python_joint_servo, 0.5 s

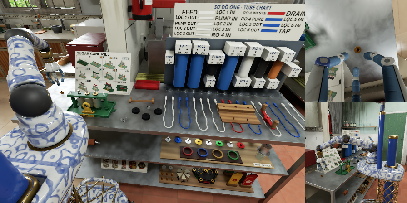R joints -39 63 -15 55 14 64 -11, 581 328 102, 0 -2 -100, 79 61 -2, 44, tips 0 -30 147, 26 15 147, -26 15 147. Torso joints 581. Base. Camera -315 -447 649, 80 9 -59, 11 -99 0
arm.servo_j([-0.684, 1.091, -0.259, 0.966, 0.239, 1.123, -0.199])
arm.gripper.move(0.044)
arm.move_thumb(0.000, -0.030, 0.147)
arm.move_index(0.026, 0.015, 0.147)
arm.move_middle(-0.026, 0.015, 0.147)
torso.move(0.581)
base.move(0.000, 0.000, 0.000)

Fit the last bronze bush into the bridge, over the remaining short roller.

arm.servo_j([-0.673, 1.188, -0.231, 0.947, 0.232, 1.025, -0.249])
arm.move_thumb(0.000, -0.029, 0.147)
arm.move_index(0.026, 0.014, 0.147)
